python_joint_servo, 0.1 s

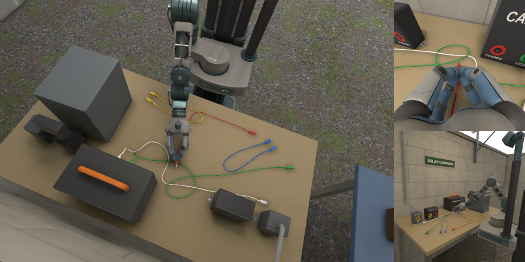R joints 99 -112 33 117 -2 -28 133, 586 -31 63, 82 21 -53, -18 -78 -60, 3, tips 0 -9 160, 9 0 160, 0 13 156, -14 0 156. Torso joints 539. Base. Camera 858 53 922, -43 -4 -90, -27 96 9
arm.servo_j([1.727, -1.948, 0.572, 2.050, -0.030, -0.497, 2.322])
arm.gripper.move(0.003)
arm.move_thumb(0.000, -0.009, 0.160)
arm.move_index(0.009, 0.000, 0.160)
arm.move_middle(0.000, 0.013, 0.156)
arm.move_ring(-0.014, 0.000, 0.156)
torso.move(0.539)
base.move(0.000, 0.000, 0.000)

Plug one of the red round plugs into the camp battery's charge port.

arm.servo_j([1.701, -1.972, 0.630, 1.955, 0.223, -0.452, 2.571])
arm.gripper.move(0.000)
arm.move_thumb(0.000, 0.004, 0.153)
arm.move_index(-0.009, 0.000, 0.149)
arm.move_middle(0.000, 0.004, 0.151)
arm.move_ring(-0.004, 0.000, 0.151)
